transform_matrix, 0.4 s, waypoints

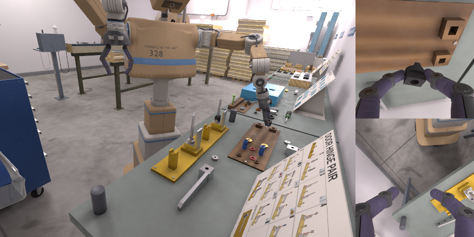R 357 -291 1147, 0 0 -100, 12 99 0, 50, tips 0 -33 146, 0 33 147. L 495 455 906, 22 36 -91, -62 77 15, 25, tips 0 21 146, 0 -21 146. Base. Camera 1152 -359 1311, -83 36 -42, 36 93 8
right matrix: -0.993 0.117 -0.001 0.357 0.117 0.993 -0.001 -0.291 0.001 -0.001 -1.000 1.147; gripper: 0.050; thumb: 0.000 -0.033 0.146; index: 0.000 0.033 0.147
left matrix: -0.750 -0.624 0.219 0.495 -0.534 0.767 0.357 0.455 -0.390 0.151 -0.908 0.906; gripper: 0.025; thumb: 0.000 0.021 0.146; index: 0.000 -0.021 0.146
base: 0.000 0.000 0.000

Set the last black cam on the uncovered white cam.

right matrix: -0.993 0.117 -0.001 0.357 0.117 0.993 0.000 -0.291 0.001 0.000 -1.000 1.147; thumb: 0.000 -0.034 0.146
left matrix: -0.985 0.005 0.173 0.460 0.070 0.926 0.370 0.422 -0.159 0.376 -0.913 0.933; gripper: 0.011; thumb: 0.000 0.006 0.141; index: 0.000 0.001 0.138
